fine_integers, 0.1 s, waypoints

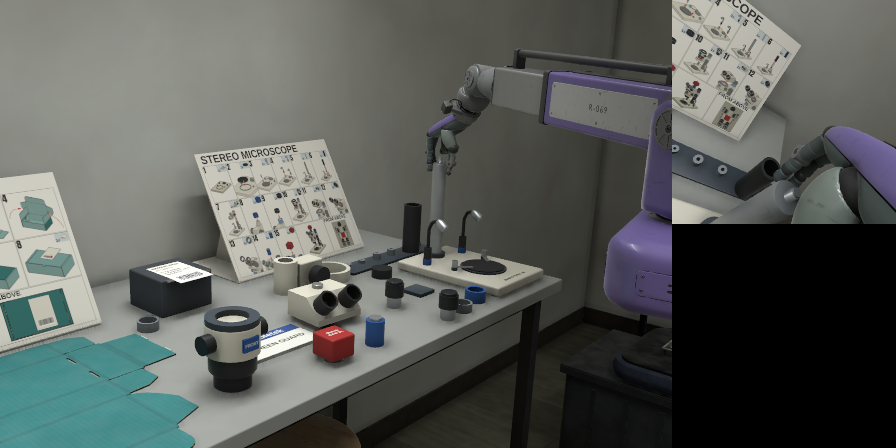R 658 -428 239, -2 0 -100, 90 -43 -2, 38, tips 15 21 122, 23 74 123, 7 74 123, -9 31 78, -18 32 70. Base. Camera -48 1162 530, 51 -82 -24, -85 -53 3
65762,-42817,23860,-26466,-16735,284,3797,1497,2097,12207,2337,7427,12308,677,7362,12302,-862,3145,7817,-1782,3181,6963,0,0,0

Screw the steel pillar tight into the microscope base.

65842,-42866,24002,-20673,-23620,20,3836,1494,2109,12208,2432,7418,12286,678,7364,12299,-890,3098,7695,-1745,3157,6971,48,18,-1
